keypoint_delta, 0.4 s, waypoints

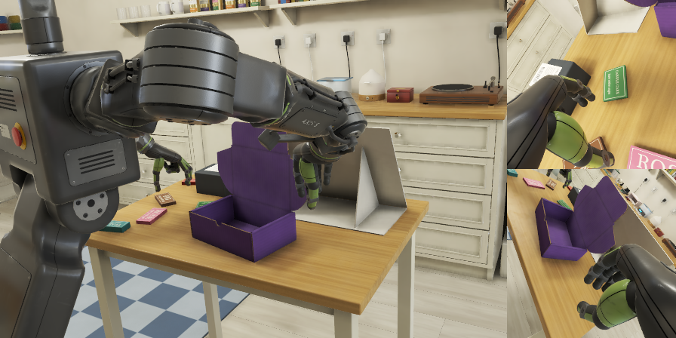R 75 313 834, -3 98 22, -17 -22 96, 26, tips 15 26 124, 21 67 126, 3 67 125, -12 68 121, -28 70 110. L -283 456 1404, 3 100 1, -94 4 -35, 77, tips 15 0 125, 24 -92 126, 6 -92 125, -10 -40 66, -22 -39 60. Base. Camera 1335, -2 29 96, 100 8 0

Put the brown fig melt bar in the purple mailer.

R500500500t500501500i501500500m500500500 L464506562502498499491501499t500497500i500501500m500504500r500500500l500500500 B500500500
